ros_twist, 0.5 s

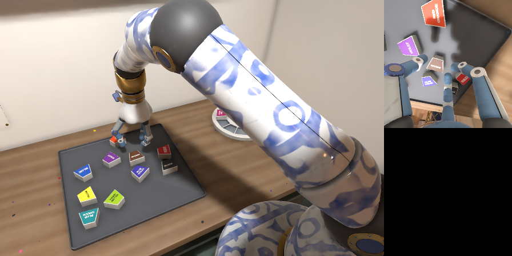R 577 181 865, 0 -1 -100, -16 -99 1, 39, tips 0 -53 147, 13 8 146, -13 8 146. Base. Camera -7 309 1385, 69 -36 -63, -45 -89 3

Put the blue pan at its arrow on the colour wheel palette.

twist: {linear: {x: -0.028, y: 0.233, z: -0.002}, angular: {x: 0.00, y: 0.00, z: 0.31}}
gripper: {position: 0.039}
thumb: {thumb_x: 0.000, thumb_y: 0.000, thumb_z: 0.000}
index: {index_x: 0.000, index_y: 0.000, index_z: 0.000}
middle: {middle_x: 0.000, middle_y: 0.000, middle_z: 0.000}
cmd_vel: {linear: {x: 0.000, y: 0.000}, angular: {z: 0.000}}
